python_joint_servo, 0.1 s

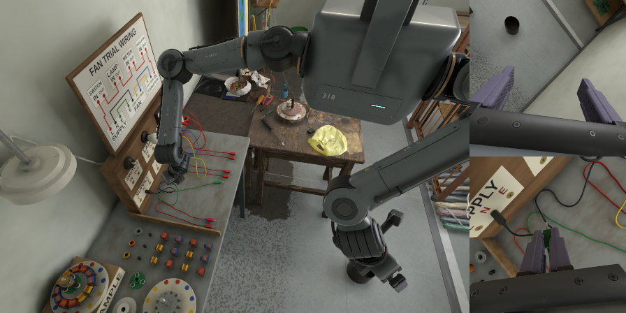R joints 51 76 -94 93 -63 -35 43, 289 -601 131, -11 -45 -88, -92 38 -9, 12. L joints 120 -5 -140 89 -75 41 123, 457 152 387, -22 48 -85, 67 71 22, 94. Torso joints 608. Camera 771 -65 1040, -59 -28 -76, -39 92 -4
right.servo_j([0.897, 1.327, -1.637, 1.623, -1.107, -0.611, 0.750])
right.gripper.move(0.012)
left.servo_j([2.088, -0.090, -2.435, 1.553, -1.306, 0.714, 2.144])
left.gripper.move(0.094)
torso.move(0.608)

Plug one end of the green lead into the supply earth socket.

right.servo_j([0.875, 1.326, -1.695, 1.626, -0.960, -0.796, 0.458])
right.gripper.move(0.000)
